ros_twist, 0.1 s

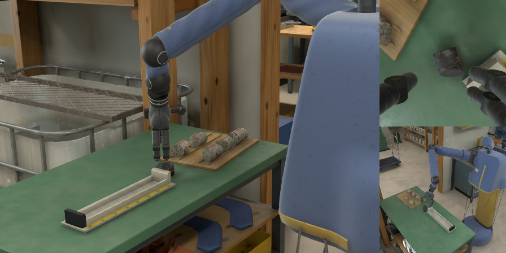R 839 -153 965, 23 -24 -94, -66 67 -34, 68, tips 0 -46 176, 15 45 179, -15 45 178. Base. Camera -567 1261 1644, 64 -71 -29, -75 -66 -3

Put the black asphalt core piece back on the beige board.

twist: {linear: {x: -0.012, y: -0.016, z: -0.022}, angular: {x: -0.14, y: -0.29, z: 0.73}}
gripper: {position: 0.068}
thumb: {thumb_x: 0.000, thumb_y: 0.000, thumb_z: 0.000}
index: {index_x: 0.000, index_y: 0.000, index_z: 0.000}
middle: {middle_x: 0.000, middle_y: 0.000, middle_z: 0.000}
cmd_vel: {linear: {x: 0.000, y: 0.000}, angular: {z: 0.00}}
